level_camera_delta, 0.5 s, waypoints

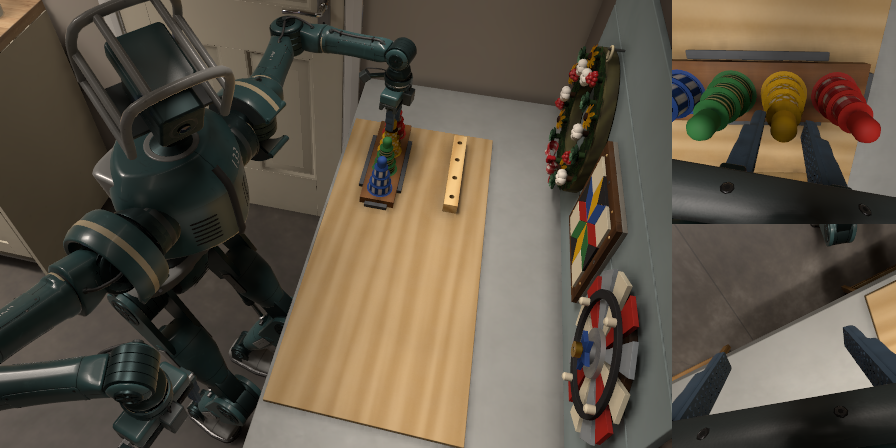R -257 881 300, 0 100 0, 47 0 88, 110. L 156 983 1149, -1 100 0, 44 0 90, 36. Base. Camera 1121, 0 78 63, 100 0 0

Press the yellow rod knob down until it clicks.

R500500500 L500477500
